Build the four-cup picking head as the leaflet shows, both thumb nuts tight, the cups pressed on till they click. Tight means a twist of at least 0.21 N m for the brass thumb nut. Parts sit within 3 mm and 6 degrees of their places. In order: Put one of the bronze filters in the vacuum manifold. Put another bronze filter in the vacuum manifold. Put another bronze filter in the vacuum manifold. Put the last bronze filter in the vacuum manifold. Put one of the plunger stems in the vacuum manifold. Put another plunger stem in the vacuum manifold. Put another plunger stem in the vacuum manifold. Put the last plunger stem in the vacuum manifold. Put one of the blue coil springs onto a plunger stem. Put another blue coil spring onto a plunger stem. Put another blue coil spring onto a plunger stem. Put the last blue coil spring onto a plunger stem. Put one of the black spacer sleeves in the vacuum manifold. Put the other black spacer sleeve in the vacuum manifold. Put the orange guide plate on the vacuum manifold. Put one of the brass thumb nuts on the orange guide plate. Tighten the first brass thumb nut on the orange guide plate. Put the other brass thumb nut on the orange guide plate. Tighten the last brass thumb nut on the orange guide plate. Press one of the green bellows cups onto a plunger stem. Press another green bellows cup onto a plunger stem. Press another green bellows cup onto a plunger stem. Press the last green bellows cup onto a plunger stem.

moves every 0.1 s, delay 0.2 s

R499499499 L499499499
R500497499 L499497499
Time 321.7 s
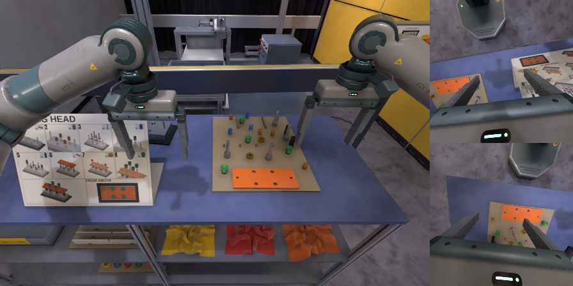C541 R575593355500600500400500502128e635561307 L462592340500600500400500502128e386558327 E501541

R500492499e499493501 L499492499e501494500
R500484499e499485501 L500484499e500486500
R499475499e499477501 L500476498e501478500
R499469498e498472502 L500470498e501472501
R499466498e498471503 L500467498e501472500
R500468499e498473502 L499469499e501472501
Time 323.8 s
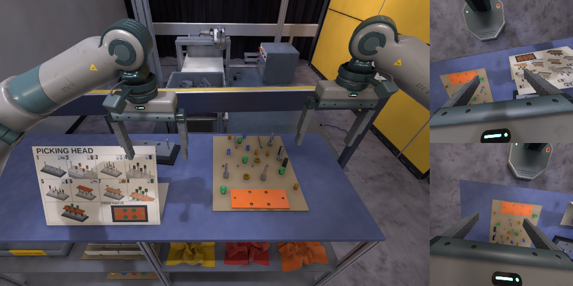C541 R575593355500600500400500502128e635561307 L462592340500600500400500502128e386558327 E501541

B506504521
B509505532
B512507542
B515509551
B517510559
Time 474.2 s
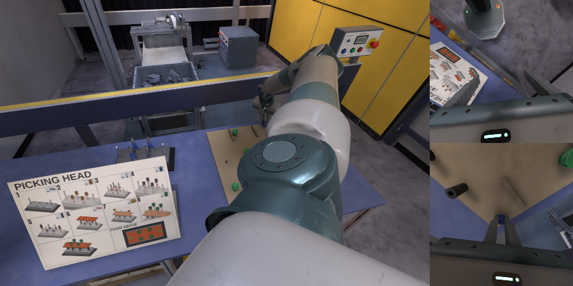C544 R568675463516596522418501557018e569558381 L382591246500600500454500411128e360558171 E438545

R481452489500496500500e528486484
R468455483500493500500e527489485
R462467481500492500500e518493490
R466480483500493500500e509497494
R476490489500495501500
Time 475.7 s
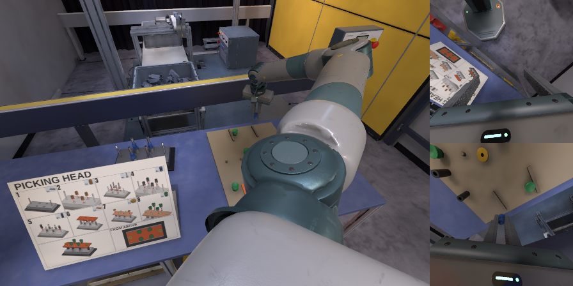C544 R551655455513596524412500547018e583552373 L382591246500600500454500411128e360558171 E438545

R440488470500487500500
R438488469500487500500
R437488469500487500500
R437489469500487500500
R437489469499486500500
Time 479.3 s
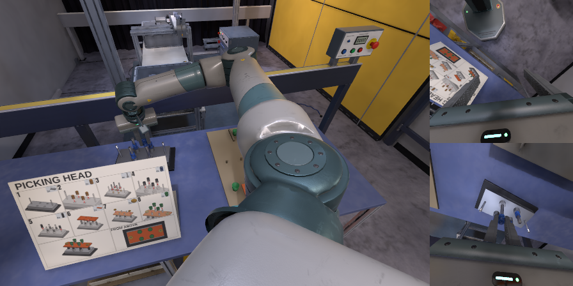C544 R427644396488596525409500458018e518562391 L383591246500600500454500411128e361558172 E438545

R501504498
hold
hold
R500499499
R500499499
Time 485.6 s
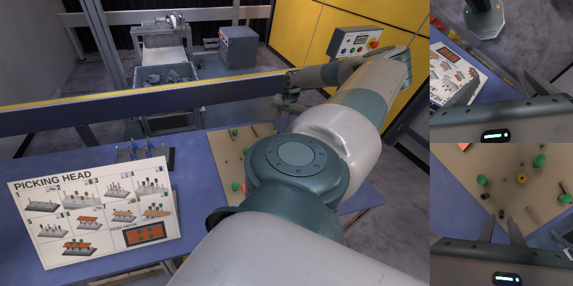C544 R579661434500600500418500557035e597552361 L382591246500600500454500411128e360558172 E438545

hold
R499505498
R499512498500499500500
R500522498
R500527499e488512510
R501525499
R500518499
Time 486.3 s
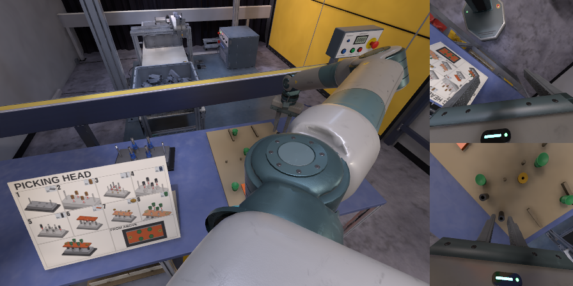C544 R578663434500600500418500557035e596553363 L382591246500600500454500411128e360558172 E438545

R501509499
hold
hold
hold
hold
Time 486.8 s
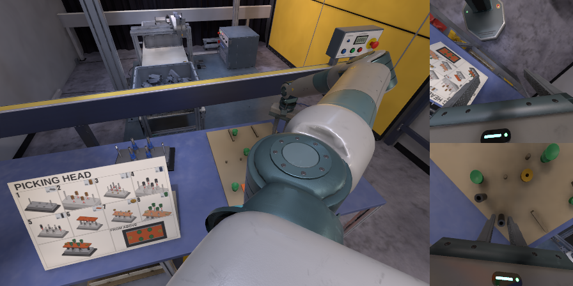C544 R578673434500600500418500557035e593556365 L382591246500600500454500411128e360558171 E438545

R500499499500500500466
hold
hold
hold
R500494498
R500487498
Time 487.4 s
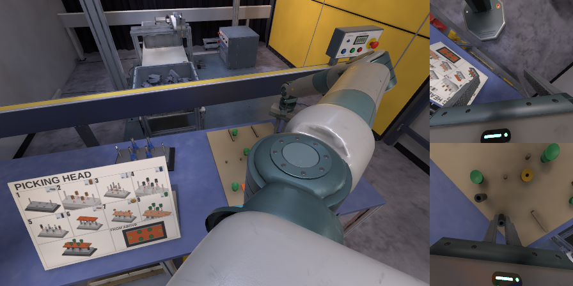C544 R578673434500600500418500557019e593556365 L382591246500600500454500411128e360558172 E438545

R498474498
R492459497500499500500
R480453495500497500500
R465457492500494500500e507488493
R459469491500493500500e501494499
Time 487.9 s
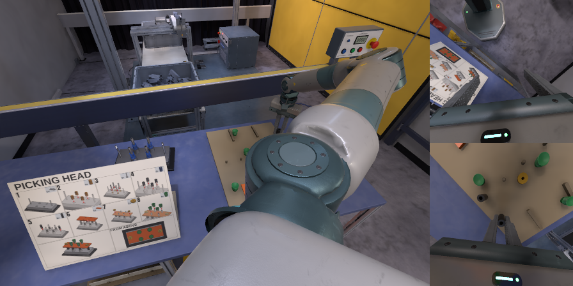C544 R577664434500600500417500556019e595554363 L382591246500600500454500411128e360558171 E438545

R464482492500494500500
R476491494500496500500
R488496496
hold
hold
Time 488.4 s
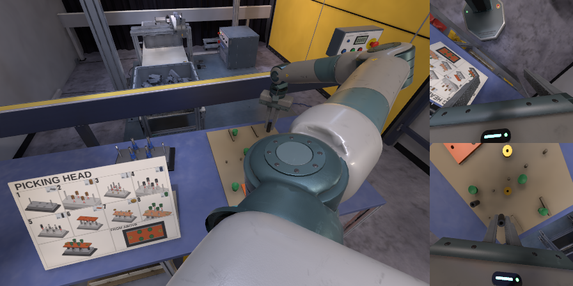C544 R563654431501600500413501549019e597550361 L382592246500600500454500411128e360558172 E438545

hold
hold
R493498498500499500500
R484497496500497500500
R468495493500495500500
R454493489500492500500
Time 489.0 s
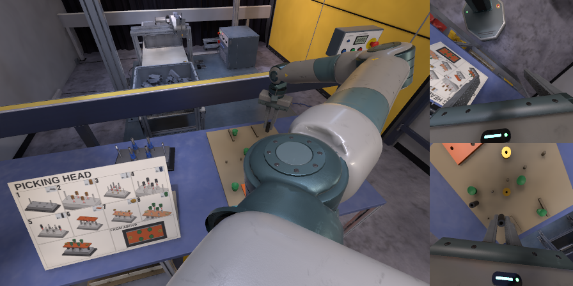C544 R562653431500600500413500549019e597550362 L382591246500600500454500411128e360558172 E438545

R441492487500490500500e483502515
R436492486500490500500e480504517
R433491486500489501500e476506520
R433491486500489501500e473508522
R433491486500489501500
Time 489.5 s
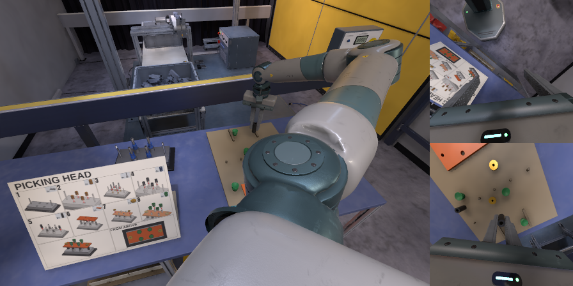C544 R545651428501600500409501540019e592550366 L382591246500600500454500411128e360558172 E438545

R433491486500489500500
R433491485500489500500
R433491485500489500500
R433491485500489501500
R433491486500489501500
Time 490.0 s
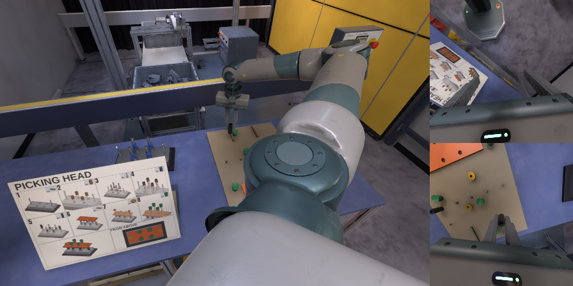C544 R514648422500600500403500524019e580553375 L382591246500600500454500411128e360558172 E438545

R433491486500489501500
R433491486500489500500
R433491486500489500500
R433491486500489500500
R433491485500489500500e443502515
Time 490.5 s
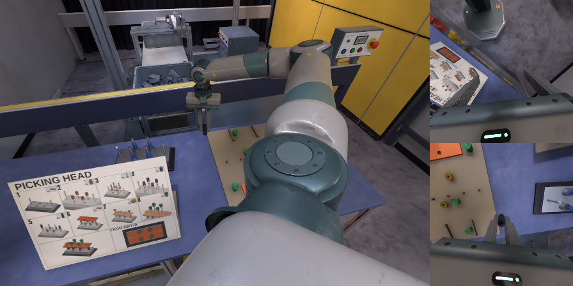C544 R488645417500600500400500509019e562556384 L382591246500600500454500411128e360558172 E438545

R433491485501489501500
R433491486501489501500
R434491486501490500500
R434491485500490500500
R433491485500489500500
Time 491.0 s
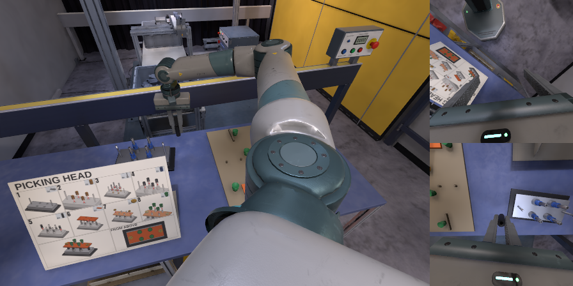C544 R457642411500600500400500491019e538557390 L383591246500600500454500411128e361558172 E438545

R433491485500489501500
R433491485501489501500
R433491486501489501500
R433491486501489501500e429498487
R433493486501489500500
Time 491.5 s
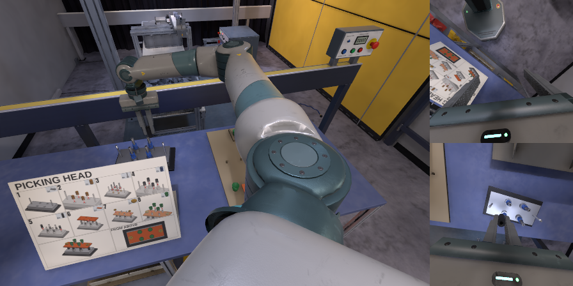C544 R431639406500600499403500477019e511558390 L383591246500600500454500411128e361558172 E438545

R435496486501490500500
R445506487501491501500
R458515490501493501500
R476520494
R490518497
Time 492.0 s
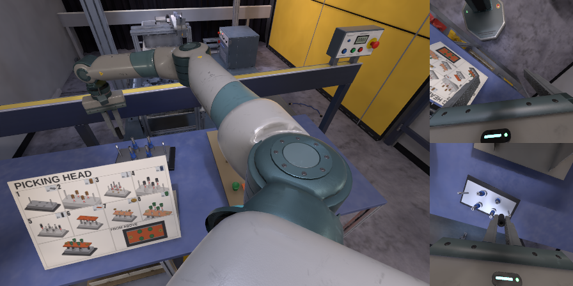C544 R400636400501600500408501461019e484558383 L383591246500600500454500411128e361557172 E438545

R498511499
hold
hold
hold
hold
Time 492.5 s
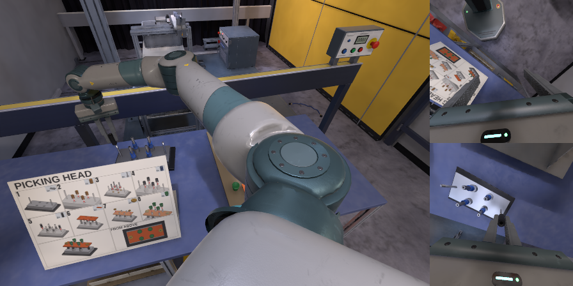C544 R394643399500600500409500458019e477561380 L383591246500600500454500411128e361557172 E438545

hold
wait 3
R502501499
R503505499
R503507499
R502509499
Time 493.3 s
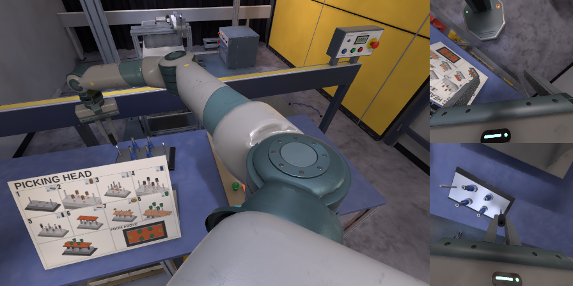C544 R394644399500600500409500458019e477562380 L383591246500600500454500411128e361557172 E438545

R501514499
R500521499
R500529498
R501533499
R501532499
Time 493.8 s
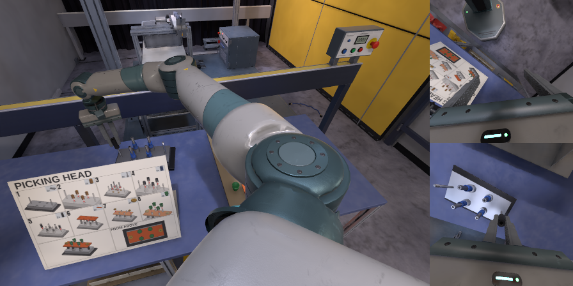C544 R394650399500600500409500458019e477564380 L383591246500600500454500411128e361557172 E438545

R501528499
R501519499
R501512498
hold
R501501499
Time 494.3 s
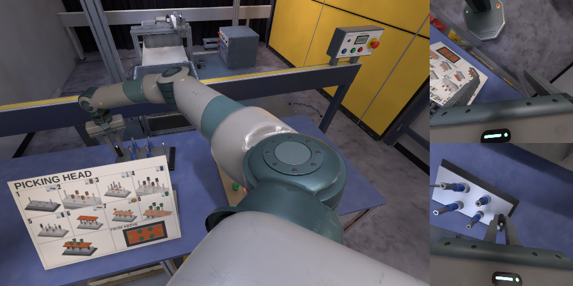C544 R394662399500600500409500458019e475571378 L383591246500600500454500411128e361557172 E438545

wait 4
R502500499
hold
hold
R502500499500500500516
hold
hold
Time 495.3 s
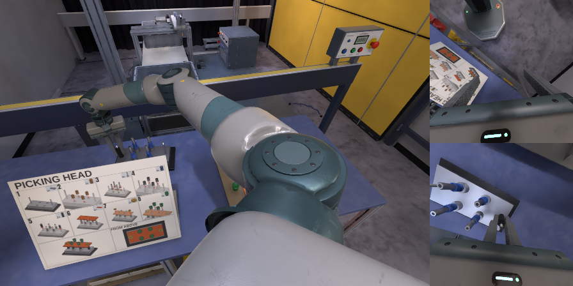C544 R394663399500600500409500458019e475572378 L383591246500600500454500411128e361557172 E438545

hold
R501494499
R501487499
R501474499
R500459499
R507448499500501500500
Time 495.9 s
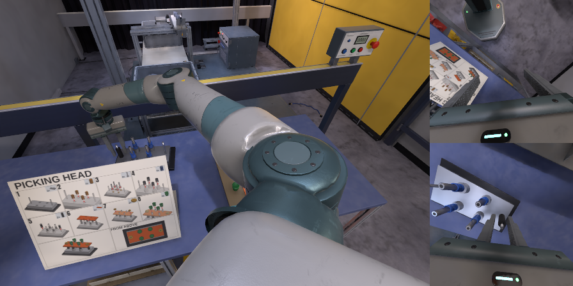C544 R395663399500600500409500458035e475572378 L383591246500600500454500411128e361557172 E438545

R518446500500502500500
R535456502500504499500
R551471503499507499500
R563486504499508499500
R569497505499509500500e562493518
